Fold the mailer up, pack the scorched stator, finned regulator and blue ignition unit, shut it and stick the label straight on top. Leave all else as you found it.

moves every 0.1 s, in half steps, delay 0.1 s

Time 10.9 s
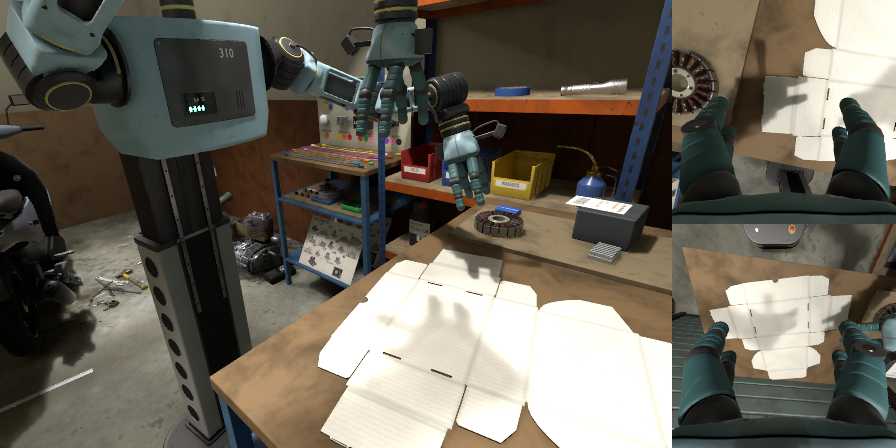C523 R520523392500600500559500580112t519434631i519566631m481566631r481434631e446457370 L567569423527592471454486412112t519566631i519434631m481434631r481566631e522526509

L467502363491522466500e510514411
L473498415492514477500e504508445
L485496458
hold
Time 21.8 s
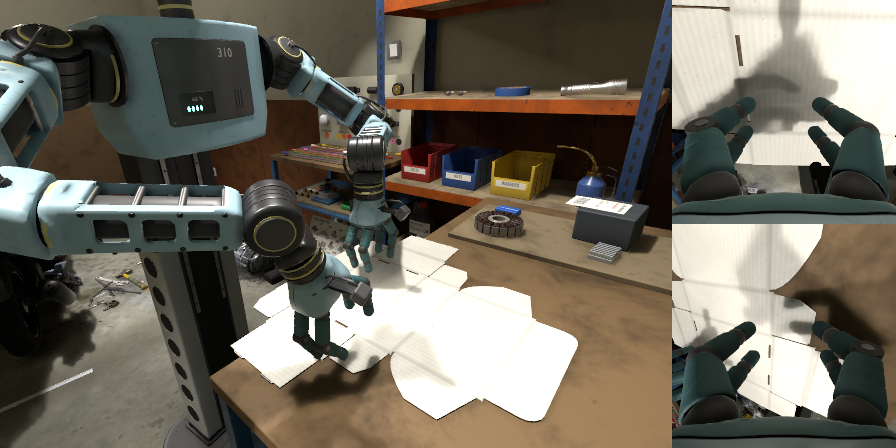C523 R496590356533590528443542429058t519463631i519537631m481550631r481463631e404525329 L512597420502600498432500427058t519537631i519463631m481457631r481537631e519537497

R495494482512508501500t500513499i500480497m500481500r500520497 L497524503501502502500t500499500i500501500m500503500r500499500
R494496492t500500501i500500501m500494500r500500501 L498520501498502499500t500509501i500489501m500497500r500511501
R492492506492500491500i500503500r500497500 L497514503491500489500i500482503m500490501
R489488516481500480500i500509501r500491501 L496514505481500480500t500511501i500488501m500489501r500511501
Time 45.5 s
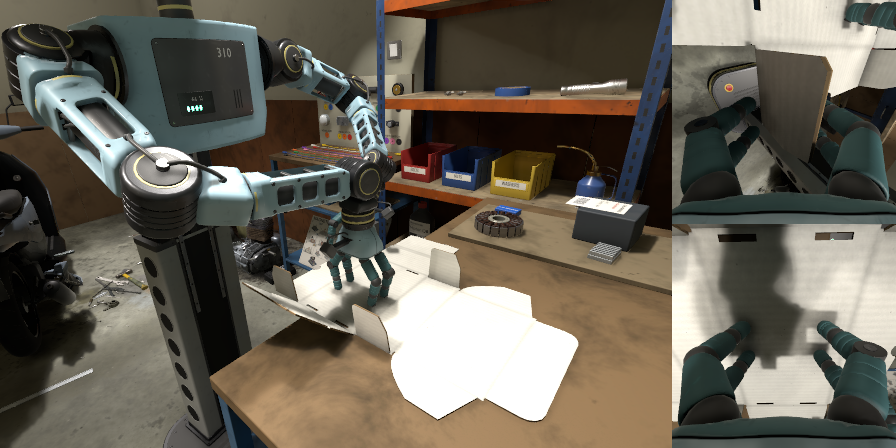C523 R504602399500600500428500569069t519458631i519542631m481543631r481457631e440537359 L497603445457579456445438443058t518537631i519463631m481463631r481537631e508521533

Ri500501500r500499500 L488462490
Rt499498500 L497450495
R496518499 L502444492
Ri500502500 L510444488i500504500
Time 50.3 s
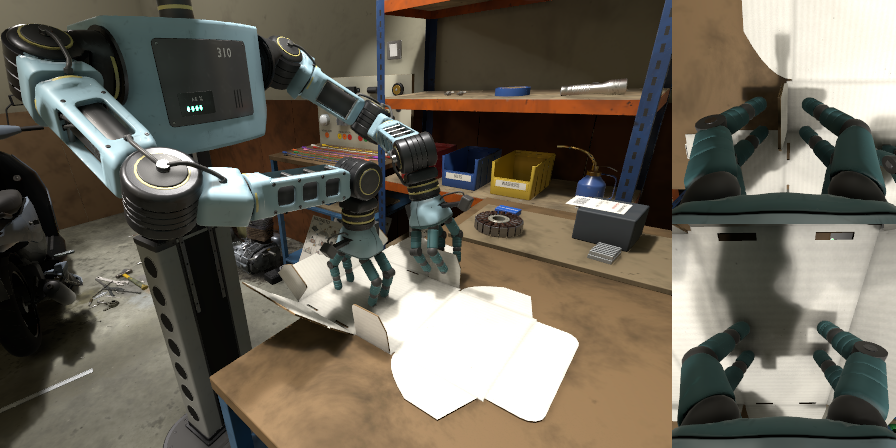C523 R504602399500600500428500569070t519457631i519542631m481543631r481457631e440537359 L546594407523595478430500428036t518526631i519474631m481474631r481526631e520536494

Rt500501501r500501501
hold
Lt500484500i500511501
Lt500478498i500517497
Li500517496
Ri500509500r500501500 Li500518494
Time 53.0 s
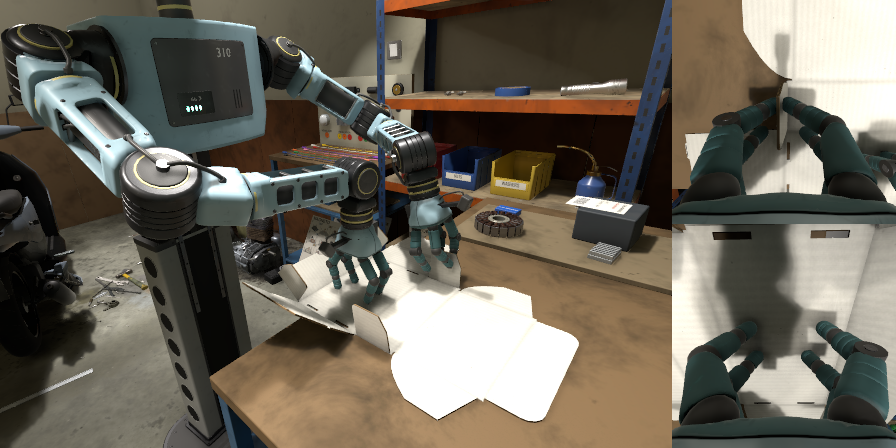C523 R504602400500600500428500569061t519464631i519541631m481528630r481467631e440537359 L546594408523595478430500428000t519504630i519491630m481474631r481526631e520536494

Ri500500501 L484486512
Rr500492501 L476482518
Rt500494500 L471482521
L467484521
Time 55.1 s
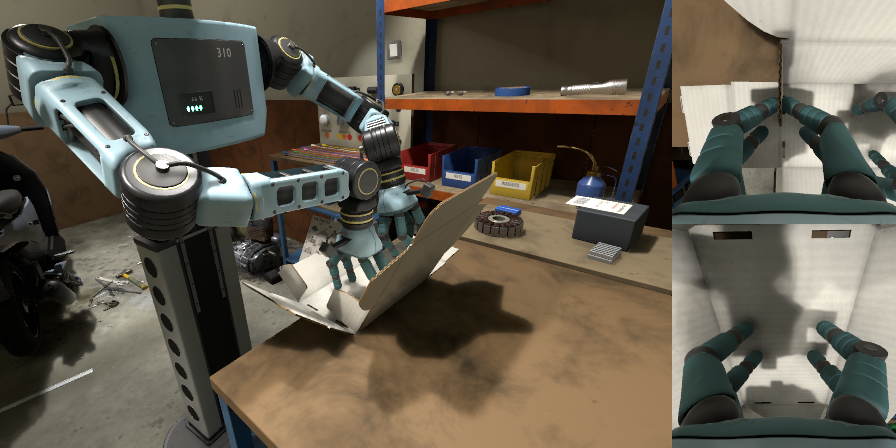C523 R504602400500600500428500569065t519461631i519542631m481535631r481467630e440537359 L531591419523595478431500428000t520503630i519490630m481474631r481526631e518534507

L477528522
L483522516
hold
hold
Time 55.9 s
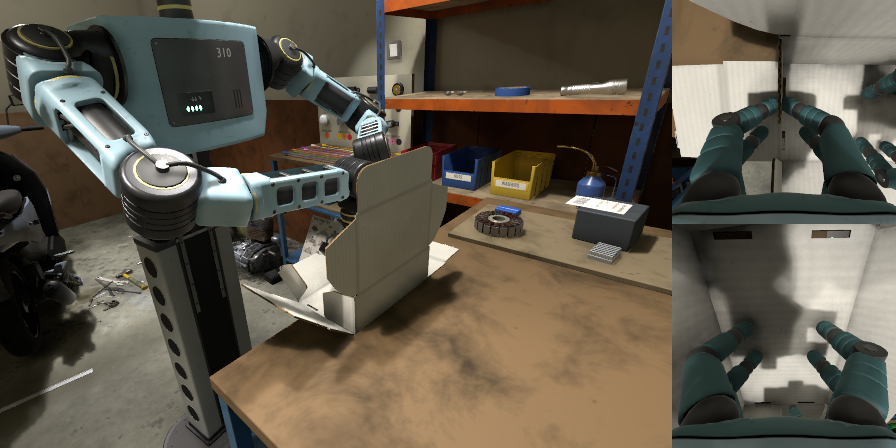C523 R504602400500600500428500569065t519461631i519542631m481535631r481467630e440537359 L527595423523595478431500428000t520503630i519489630m481474631r481526631e517534510

hold
hold
R497500497t500504500i500493500m500498500r500500501
R495476496t500507500i500489500m500494500r500504500
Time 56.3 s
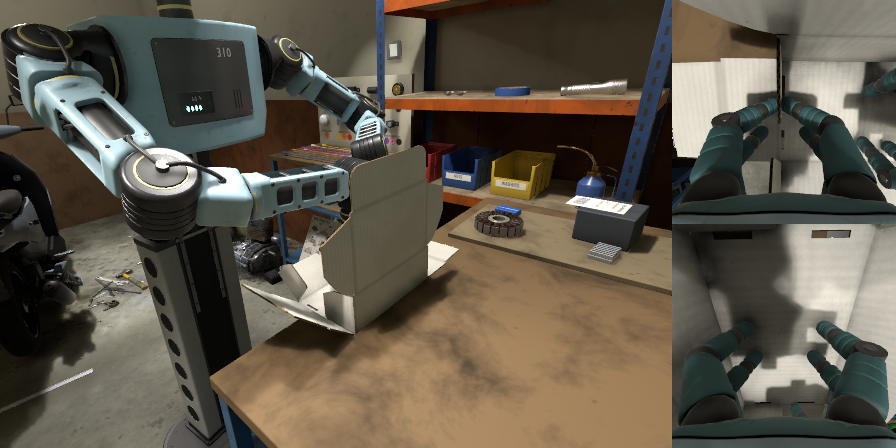C523 R504602400500600500428500569065t519461631i519542631m481535631r481467631e440537359 L526596423523595478431500428000t520502629i519489630m481474631r481526631e516534511

R485450495i500488500r500505500
R473428498t500499500i500499500m500503500r500496500
R463424504i500504500
R461430512500496500500i500505500
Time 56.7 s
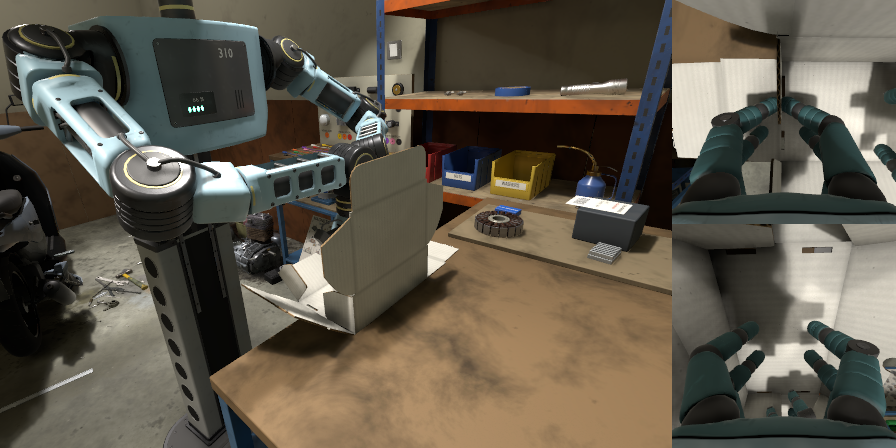C523 R502594399500600500428500569052t519465631i519533631m481533631r481468631e439536356 L526596423523595478431500428000t520502629i519489630m481474631r481526631e516534511

R469454512500496500500 L495508503
R483476509500496500500
hold
hold
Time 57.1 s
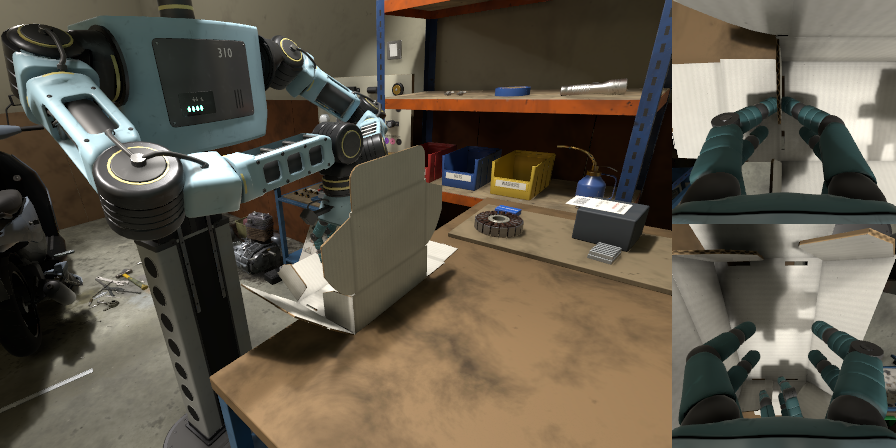C523 R497586401501600500427501568058t519463631i519537631m481537631r481464631e438534353 L526596423523595478431500428000t520502629i519489630m481474631r481526631e516534511

hold
L498500499500500500500
hold
L498500499
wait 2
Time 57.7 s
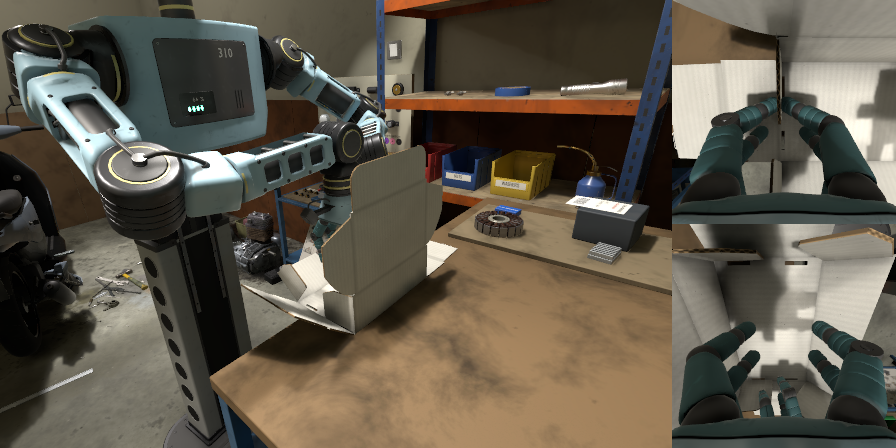C523 R497586401500600500427500568058t519463631i519537631m481537631r481463631e438534353 L526596423523595478431500428000t520502629i519489630m481474631r481526631e516534511

R492498512500488494500 L498506501
R486496525499476489500 L498510501501500502500
R482496534500466485500
R481496536500464485500
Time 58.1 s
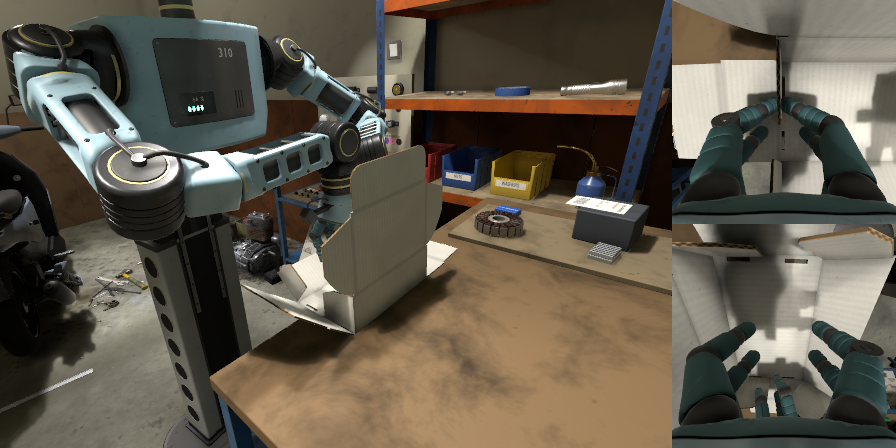C523 R497586403503600500423503564058t519463631i519537631m481537631r481463631e438534352 L526596423523595478431500428000t520502629i519489630m481474631r481526631e516534511

R481498536500464485500
R481498536500464485500
R481498536500464485500
R482496539500462485500
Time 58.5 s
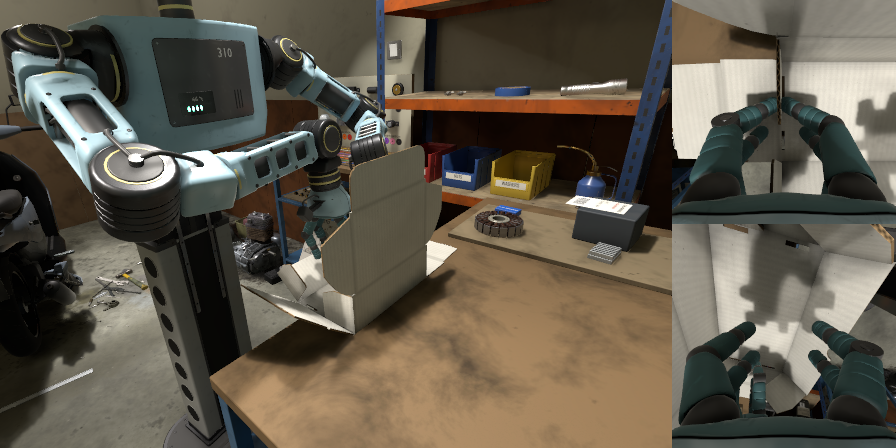C523 R494585409512599501412510546058t519463631i519537631m481537631r481463631e437534352 L526596423523595478431500428000t520502629i519489630m481474631r481526631e516534511

R479498550501450482500
R473500563500438477500
R468502572500428473500
R467502576500424471500
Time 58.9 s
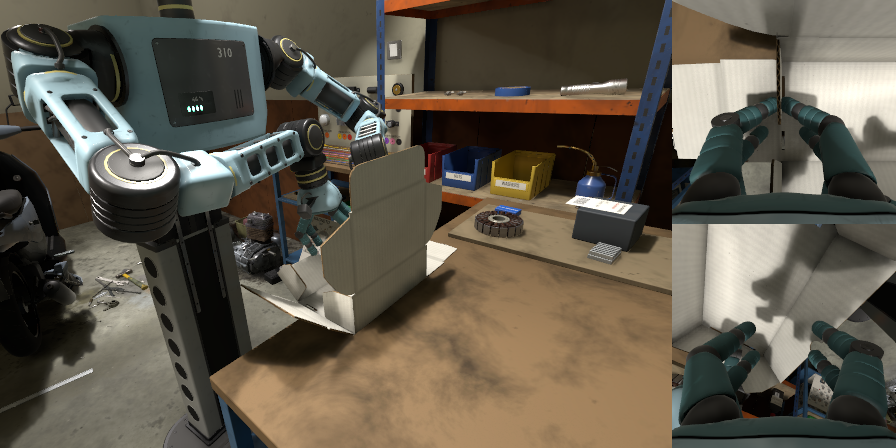C523 R491585418521598506404520520058t519463631i519537631m481537631r481463631e436534351 L526596423523595478431500428000t520502629i519489630m481474631r481526631e516534511

R469504578500424471500
R471508577500424471500
R480520573500424471500
R490536568502426471500
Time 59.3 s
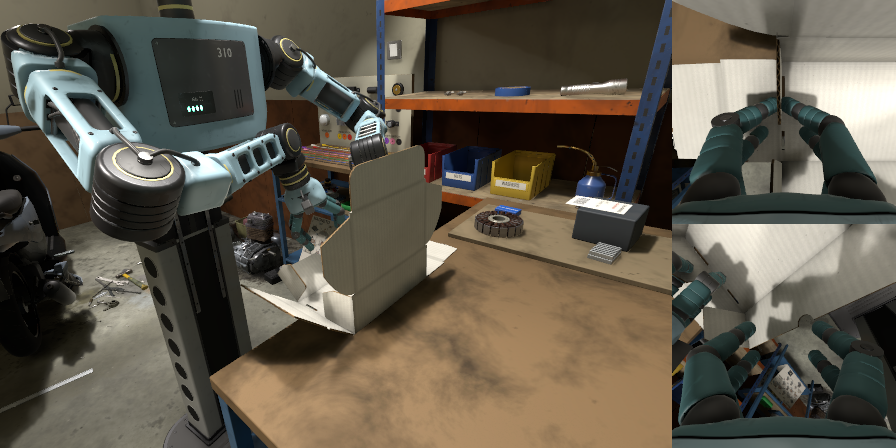C523 R486586431533593517410536477058t519463631i519537631m481537631r481463631e437534352 L526596423523595478431500428000t520502629i519489630m481474631r481526631e516534511

R503552555501436475500
R513564541501450482500
R515574525501470488500
R517574513
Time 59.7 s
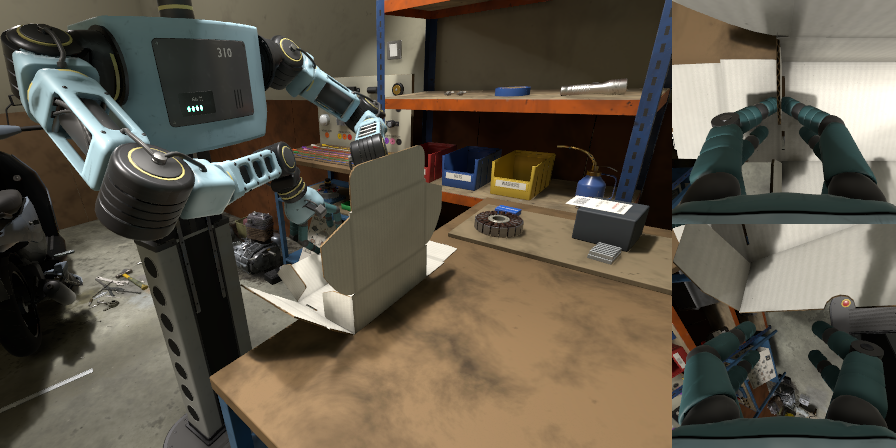C523 R486593442537588531431548446058t519463631i519537631m481537631r481463631e438534354 L526596423523595478431500428000t520502629i519489630m481474631r481526631e516534511

R520548495
R527512481
R529484471e509476484
R530474467
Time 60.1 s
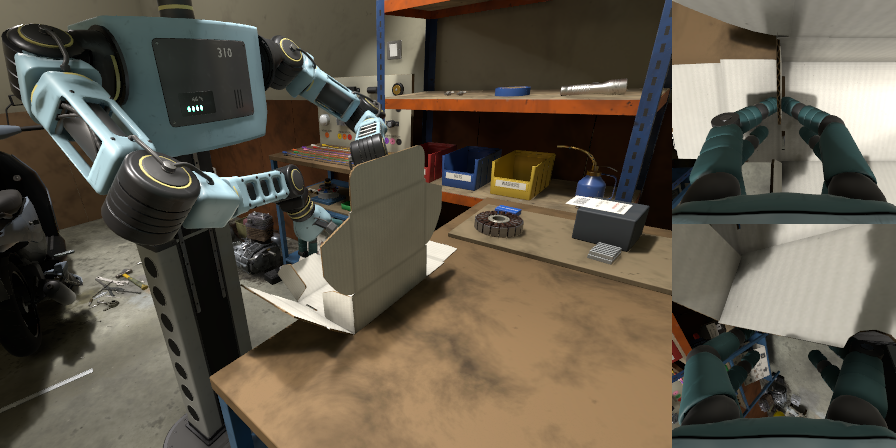C523 R489602442537586534436550442058t519463631i519537631m481537631r481463631e438537356 L526596423523595478431500428000t520502629i519489630m481474631r481526631e516534511

R534476464
R538480463t500501501
R538486461
R538490463
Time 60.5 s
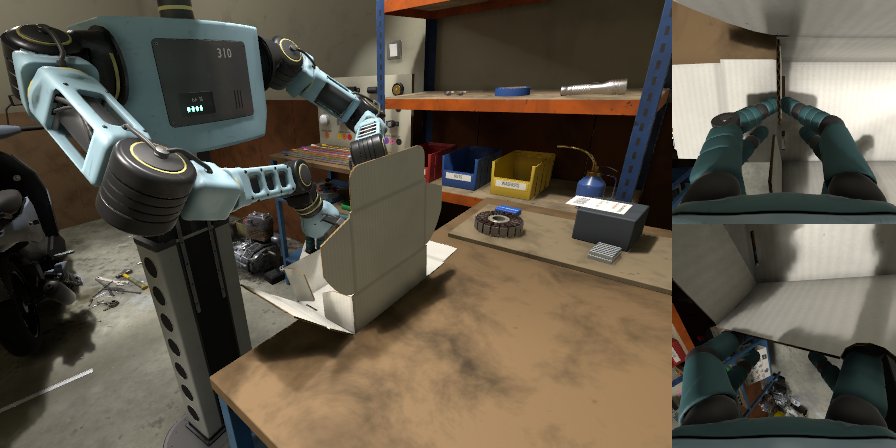C523 R495598437537586534437551441059t518462631i519537631m481537631r481463631e439532353 L526596423523595478431500428000t520502629i519489630m481474631r481526631e516535511

R527496472
hold
hold
R502502494t501502500
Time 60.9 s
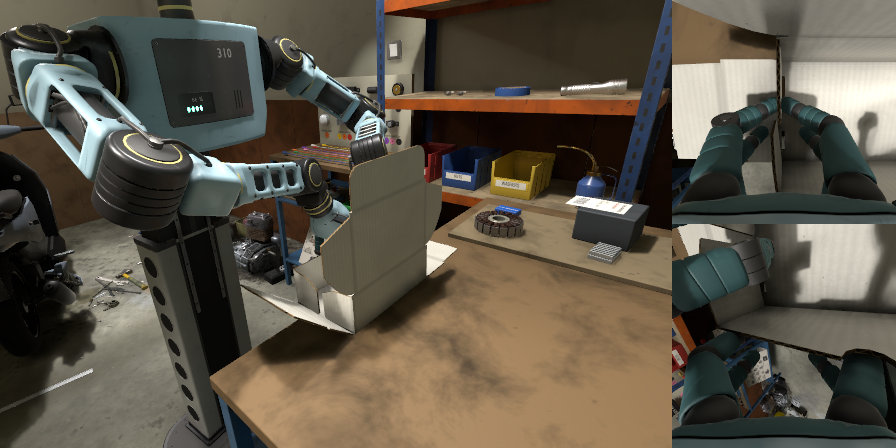C523 R499596433537586534437551441058t518462631i519537631m481537631r481463631e440530351 L526596423523595478431500428000t520502629i519489630m481474631r481526631e516534511

hold
hold
hold
hold
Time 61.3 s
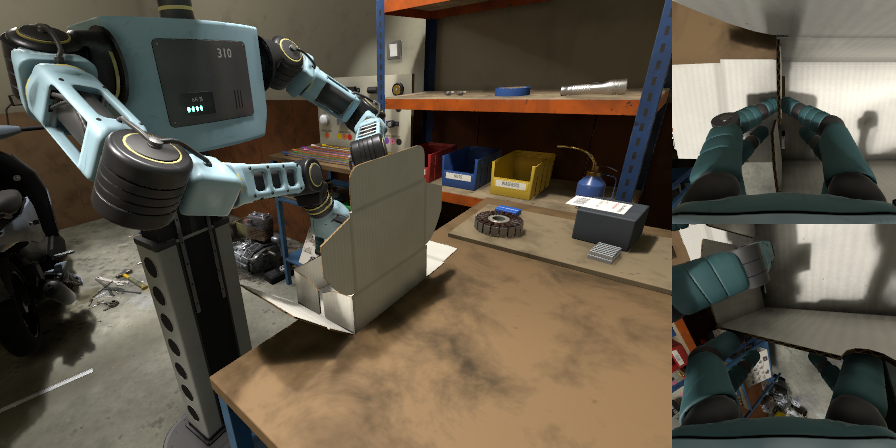C523 R500596433537586534437551441058t519463631i519537631m481537631r481463631e440530351 L526596423523595478431500428000t520502629i519489630m481474631r481526631e516535511

Lt498504500m500511501r500489501
Lt497505500m500515498r500485498
Lt497506499m500516497r500484497
Lt498499498m500517495r500483495
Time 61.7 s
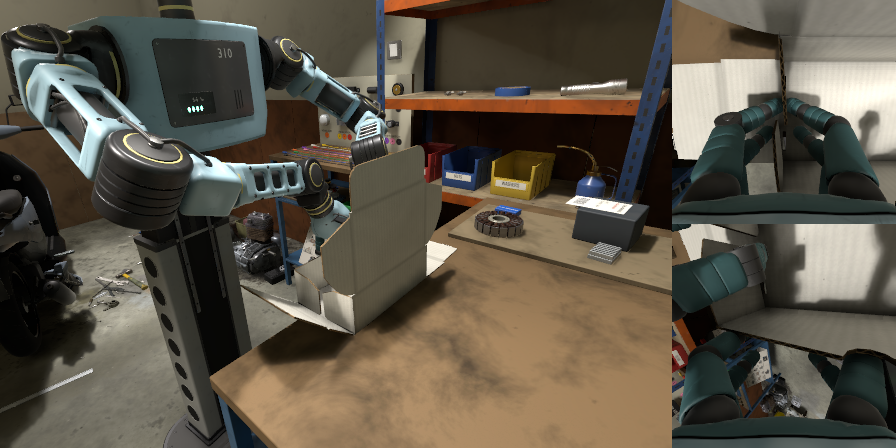C523 R500596433537586534437551441058t519463631i519537631m481537631r481463631e440530351 L526596423523595478431500428000t518509630i519495628m481484631r481516631e516535511

Lt499492496r500487496
Lt500490497i500511494
Rt500501499 Lm500512496r500488496
L496502501502500501500
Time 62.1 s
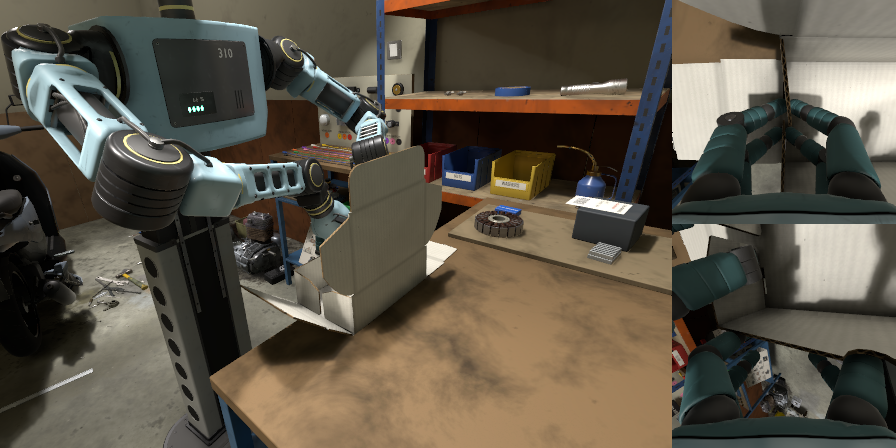C523 R500596433537586534437551441057t519464631i519537631m481537631r481463631e440530351 L526597423522595478431500428000t517511630i519497627m481492629r481507629e516535511

hold
Rt500500501 Lm500510495r500491496
Rt500500501 Lm500515492r500487492
Lm500518490r500484491
Rt500499500 Lr500482490
Lm500518490r500482490
R478492496
R443474489497500503500
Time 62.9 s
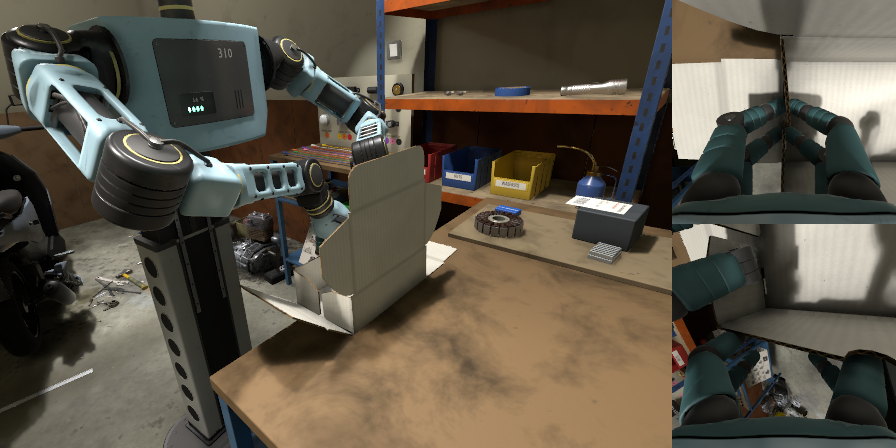C523 R500596433537586534437551442058t518463631i519537631m481537631r481463631e440530351 L526596423522595479431500428000t517510630i519496628m481493629r481507629e516535511

R412464474496500505500
R397468447494498507500e446472434
R397480424494498507500e430466425
R402488409494498507500e418460424
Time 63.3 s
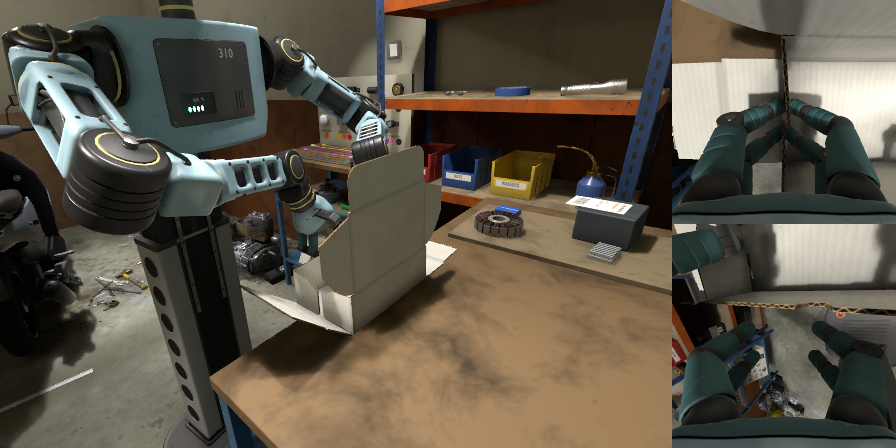C523 R488592429536587533436548440058t518463631i519537631m481537631r481463631e434528344 L526596423522595479431500428000t517510630i519496628m481493629r481507629e516535511

R405492403496498507500
R406492401496498507500
R406494401497494512500
R406494401501490519500
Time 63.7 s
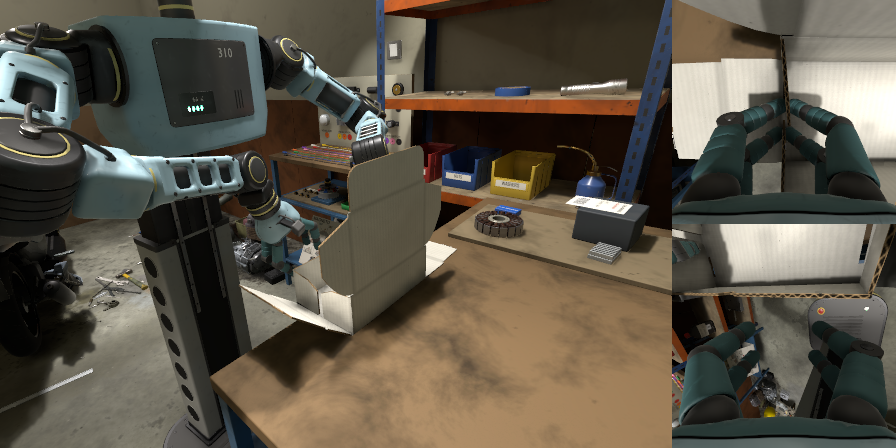C523 R472590413533589531435545438058t518463631i519537631m481537631r481463631e418521331 L526596423522595479431500428000t517510630i519496628m481493629r481507629e516535511

R408494400507488525500e387426458
R408492400513486527500
R410492401519486522500
R410492401520488516500
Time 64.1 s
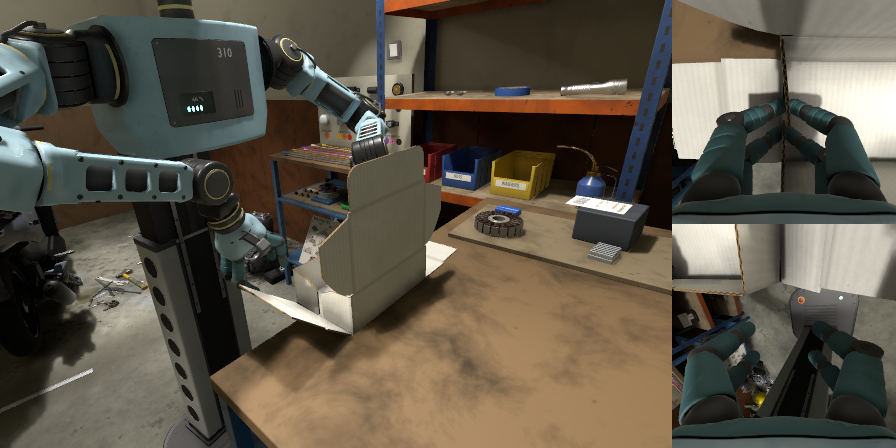C523 R456589396520592535435539435058t518463631i519537631m481537631r481463631e398511324 L526596423522595479431500428000t517510630i519496628m481493629r481507629e516534511

R415492400515494506500
R420492395503498497500
R450496394486504492500
R496502394465510485500
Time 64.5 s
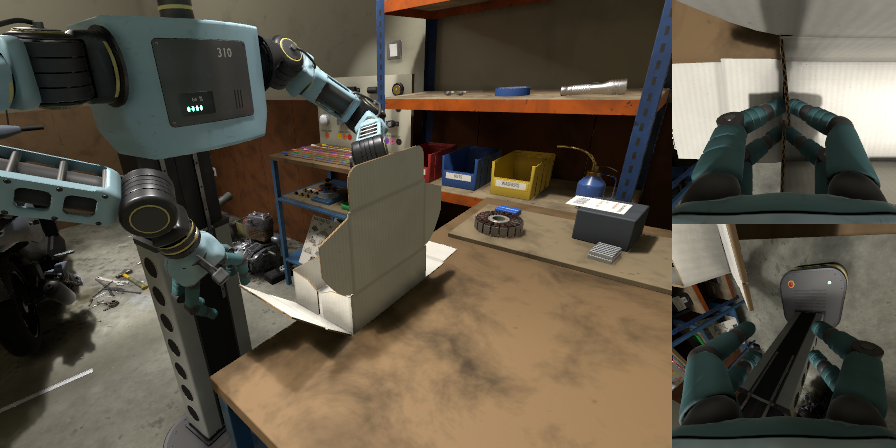C523 R442588379514589544436542436058t518463631i519537631m481537631r481463631e373504326 L526596423522595479431500428000t517510630i519496628m481493629r481507629e516534511

R543506398460512488500
R578508404468508495500
R585496431487504496500
R573474478502500492500
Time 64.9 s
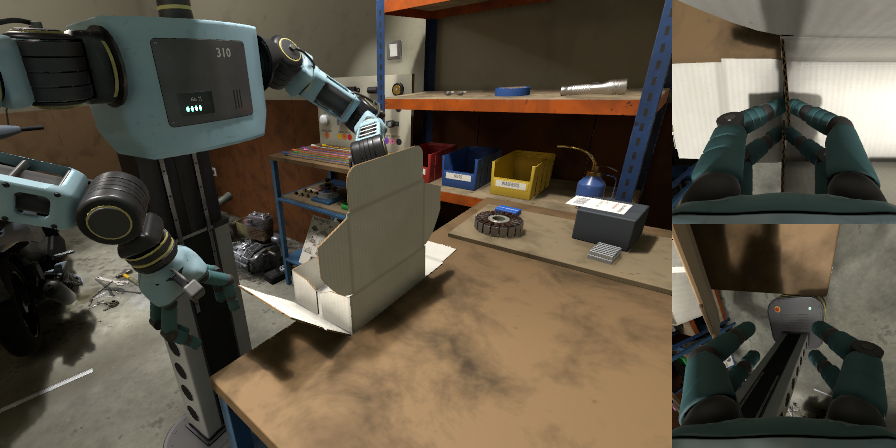C523 R445589361522594526435534432058t518463631i519537631m481537631r481463631e368503328 L526596423522595479431500428000t517510630i519496628m481493629r481507629e516535511

R557460519513500483500e521492492
R548458543524500476500e505494497
R547468551529500471500e502502499
R549478552532500468500e509508498
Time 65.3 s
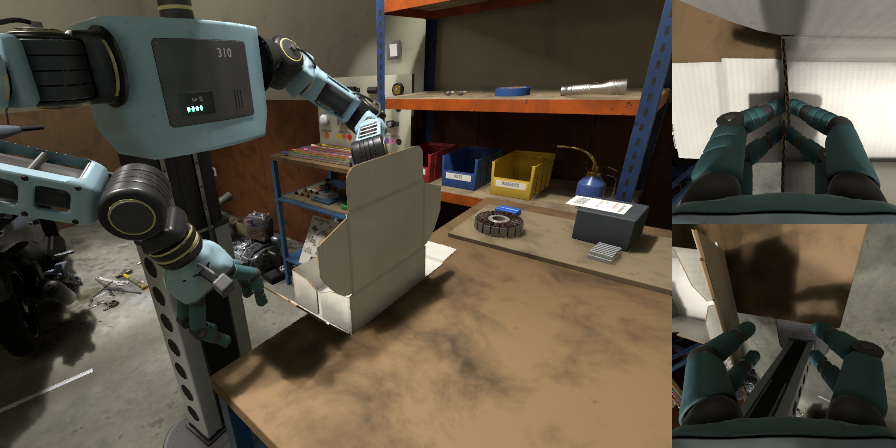C523 R457584361528591531438542434058t518463631i519537631m481537631r481463631e374502326 L526596423522595479431500428000t517510630i519496628m481493629r481507629e516535511

R551486553533502466500e516510496
R551490555534502468500e522518496
R554490558526502474500e536516492
R557488563
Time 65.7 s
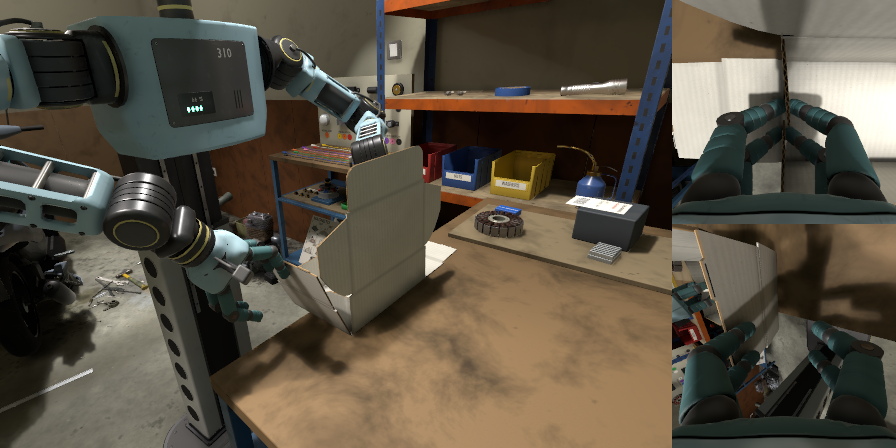C523 R466580370544577547448564444058t518463631i519537631m481537631r481463631e376503325 L526596423522595479431500428000t517510630i519496628m481493629r481507629e516535511

R561492568501500496500
R563496569492500506500
R561512568485500514500
R557530563479500521500r500498500
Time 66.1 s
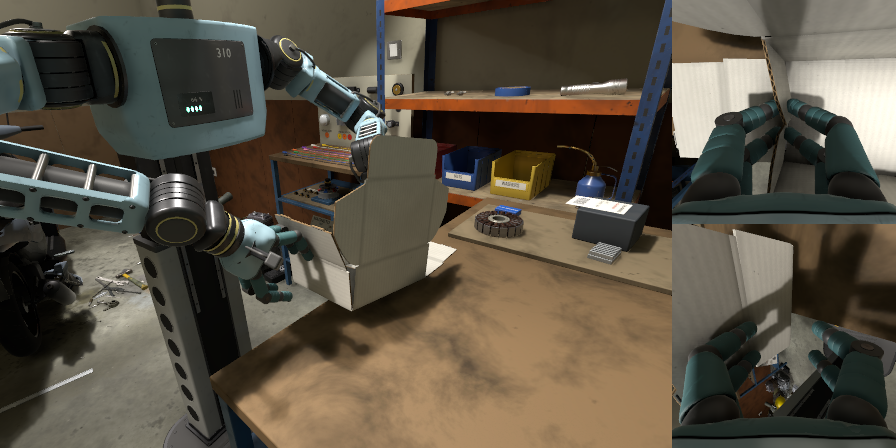C523 R475579381548572551451569448056t518465631i519537631m481537631r481464631e388505323 L526596423523595479431500427000t518509630i519494628m481492630r481506629e516534511

R549546552474500526500t500496500
R540552541468500530500t500494501r500496501 Lm500510496r500497499
R530550532464500531500t500492501r500494501 Lm500514494r500499500
R524544526461498534500t500490501r500492501 Lr500501502
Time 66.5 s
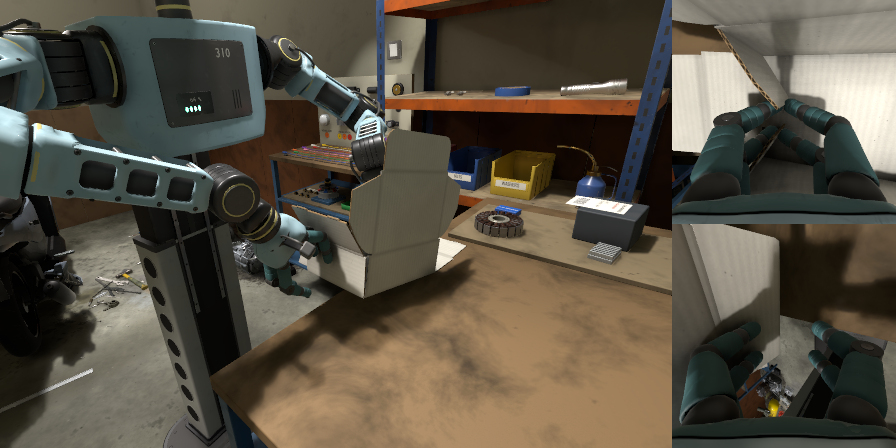C523 R482585388538583541443556441052t519469630i519537631m481537631r481468630e407506324 L526596424522595480431501428000t517506629i519496628m481484632r481500625e517534511

R515530519467498528500t500489501r500491501 Lr500501503
Rt500486501r500489501 Lm500518494
Rt500484501r500488501 Lm500518494
Rt500484501r500488501 Lr500498499
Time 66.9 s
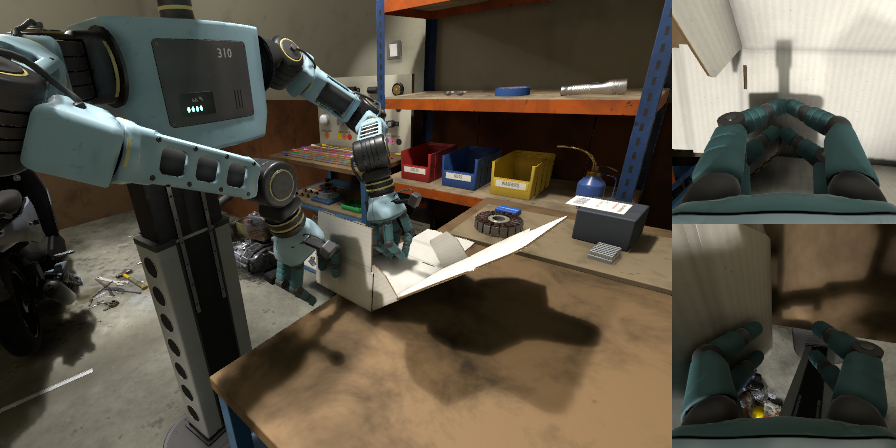C523 R484591390524593526435536433051t519470631i519537631m481537631r481468631e421506328 L526597423522595480430500428000t517508629i519497627m481491629r481504629e517535511

Rt500484500r500488500 Lr500496497
Rt500483500 Lm500508496
R505502506t499480499i500503500m500503500r500485500 Lm500508496
R484500485497500503500t499478499r500484500e482490491 Lm500508496r500495497
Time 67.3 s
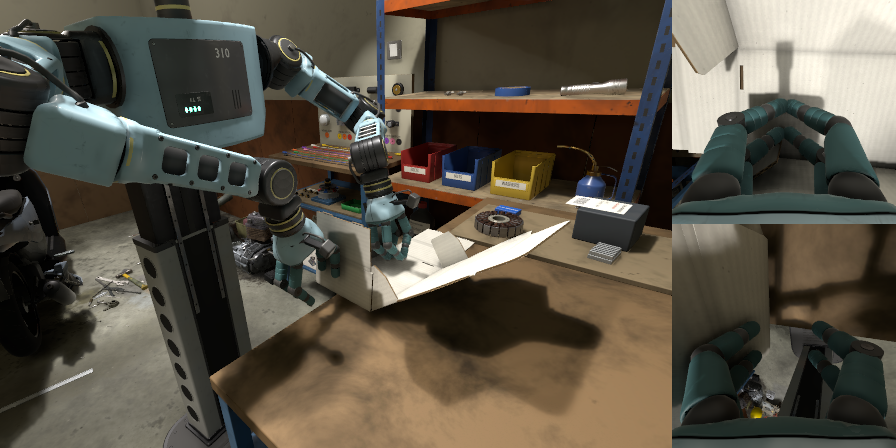C523 R484591390524594525435535432053t519468631i519537631m481537631r481466631e422506329 L525597423522595479431500428000t517508629i519497627m481494629r481506630e516535511

R459500463497502503500t499478498r500484499e454484480 Lm500508496
R437498444497504503500t500481498r500488499e425478472 Lm500509495
R422498431497506503500t500491499r500502500 Lm500509496
R416496425t501498500r500508500 Lm500508496
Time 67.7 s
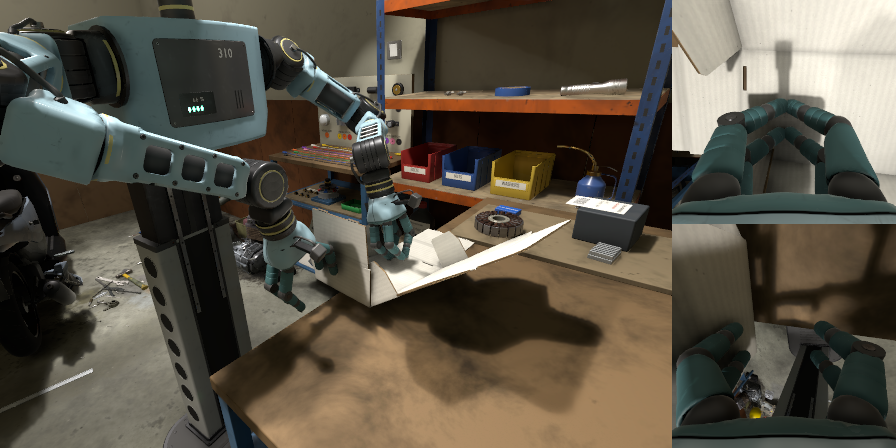C523 R479591385523594524434534432076t518448630i519539631m481539631r481451631e415504326 L526597424522595479431500428000t517508629i519497627m481495628r481507629e516535511

R414496425497504503500t500504501r500509500 Lm500508496
R415496427497504503500t500510501r500507500
R420490431497506503500t500513501e383500501
R440462449497508503500t500511501r500502500
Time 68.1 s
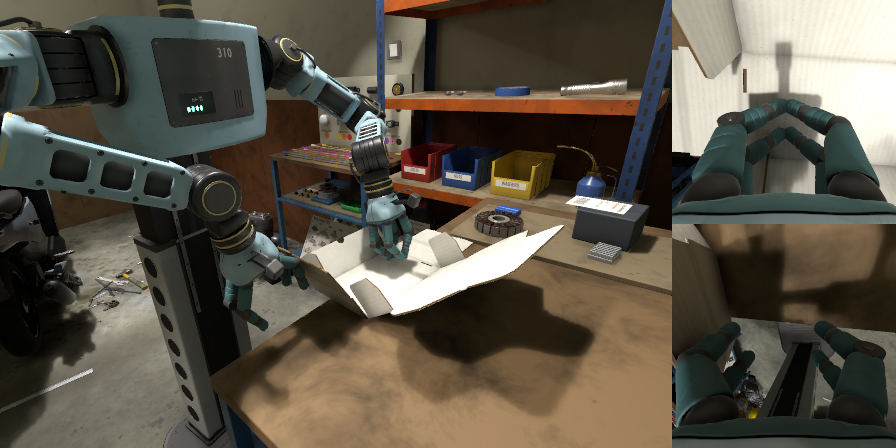C523 R465590373523595523432533434075t518449630i519540631m481539631r481458631e397502323 L526597423522595479431500428000t517508629i519497627m481495628r481507629e516535511

R465428471498514506500
R493406494499532510500
R516402511502552515500
R543424531501566517500
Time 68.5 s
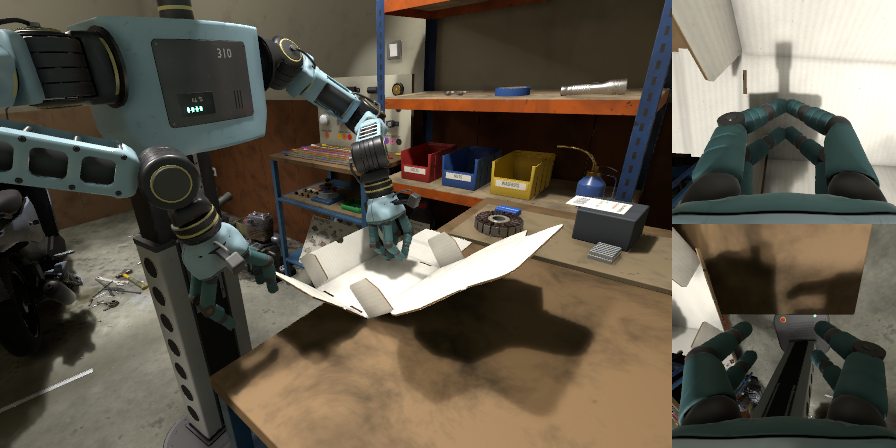C523 R458583366523595521428531438064t518459631i519540631m481539631r481460631e382500323 L526597423522595479431500428000t517508629i519497627m481495628r481507629e516535511

R565446548499572516500
R582468562499574516500e651478503
R587480567499574516500e658480515
R588486570500574515500
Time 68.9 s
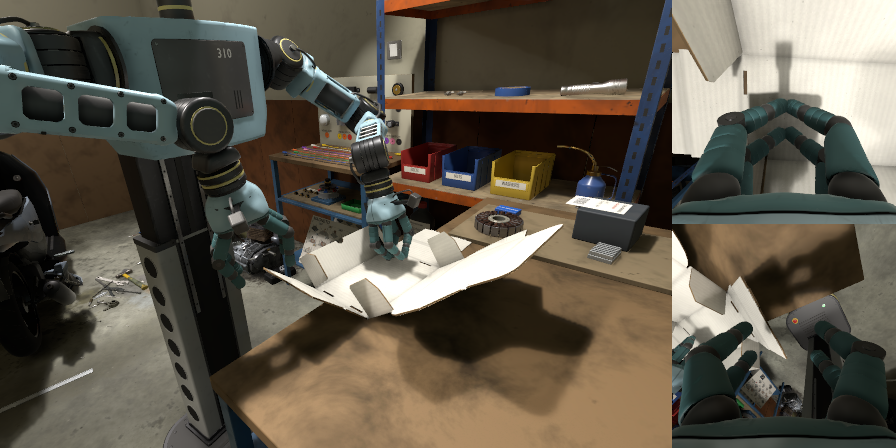C523 R467570373520597512406522474064t518460631i519540631m481539631r481460631e397496323 L526597423522595479431500428000t517508629i519497627m481495628r481507629e516535511

R588488570500574515500
R588494570500574515500
R586502569500574515500 Lm500508496
R584514569500574515500
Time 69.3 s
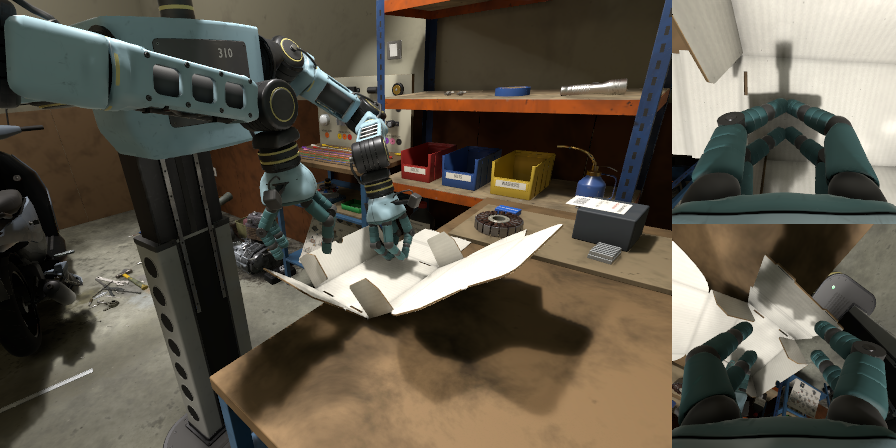C523 R483568384513599504402512516064t518460631i519540631m481539631r481460631e423494329 L526597423522595479431500428000t517508629i519497627m481495628r481507629e516535511

R582524568500574513500
R580530567502574513500
R575532564500568513500
R552522544502548509500
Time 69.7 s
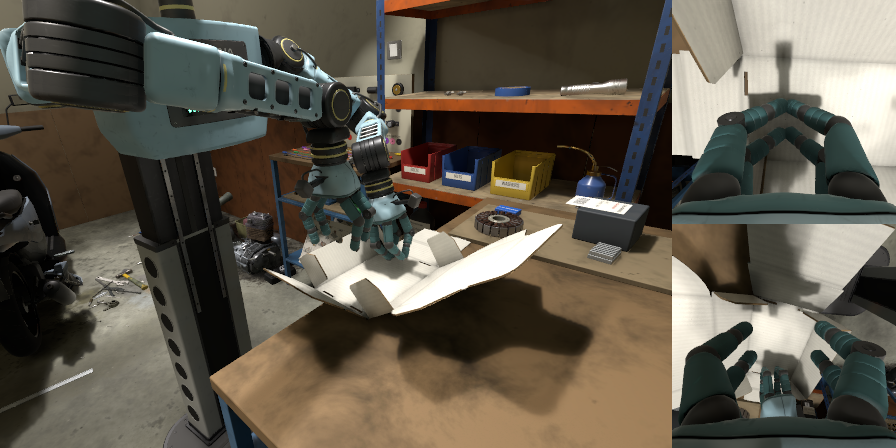C523 R497572395504600500417503556064t518460631i519540631m481539631r481460631e443498342 L526597423522595479431500428000t517508629i519497627m481496628r481507629e516535511

R526512524501526504500
Lm500509495
R497500497
hold
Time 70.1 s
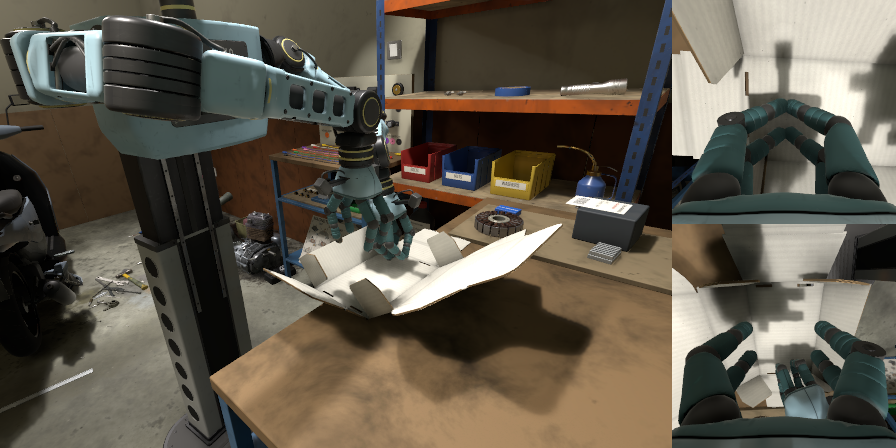C523 R504574402499600500432499573064t518460631i519540631m481539631r481460631e450502351 L526597424522595479431500428000t517508629i519497627m481496628r481508629e516535511

hold
hold
hold
R494498498
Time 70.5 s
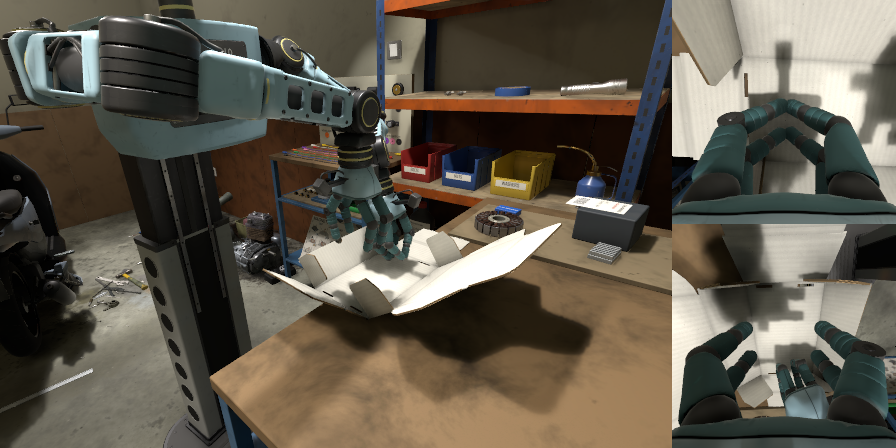C523 R504574401500600500432500573064t518460631i519540631m481539631r481460631e449502351 L526597423522595479431500428000t517508629i519497627m481496627r481508630e516535511

hold
hold
Lm500509495
R498500499
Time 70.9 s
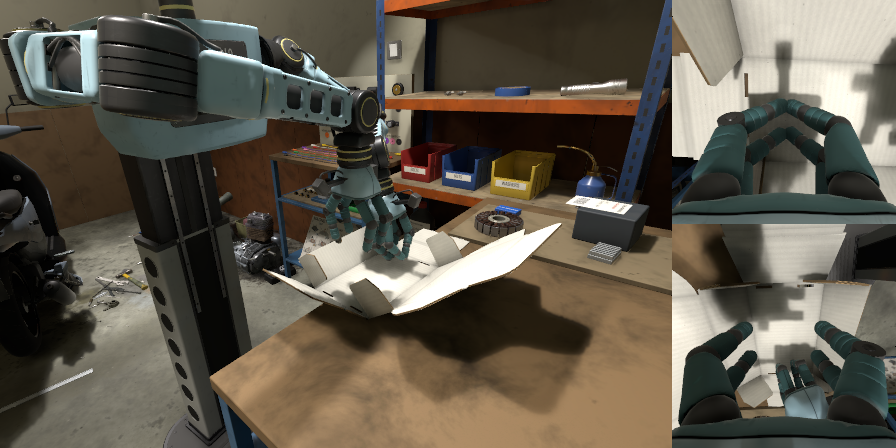C523 R504574401500600500431500573064t518460631i519540631m481539631r481460631e449501350 L526597424522595479431500428000t517508629i519497627m481496627r481508630e516535511

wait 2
Rt500497500i500503500m500504500r500497500 L510476486t501515502i500480504m500480504r500515502
R498504501 L524452474500502500500t501519502i500476504m500477504r500518502
R500534506i500503500 L530428469i500478503
R506568514500498500500 L531420478500504500500t501508500i500488501m500489501r500509500
